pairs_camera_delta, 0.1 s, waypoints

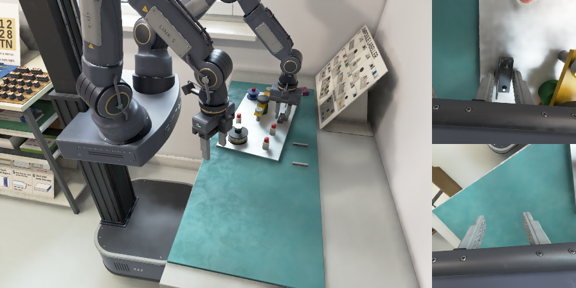R -4 10 787, 0 75 66, 61 -52 59, 57. L 253 -107 1155, 0 76 65, -93 -24 27, 27. Base. Camera 714, 0 -75 -66

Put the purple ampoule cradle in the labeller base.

R: position x=+0 y=+0 z=+1 rotation rx=+0.1 ry=+0.3 rz=+0.1 | L: position x=+3 y=-15 z=-5 rotation rx=+0.5 ry=+0.5 rz=+0.3 grip=+4 | base forward=+1 left=+0 turn_left=+0.0
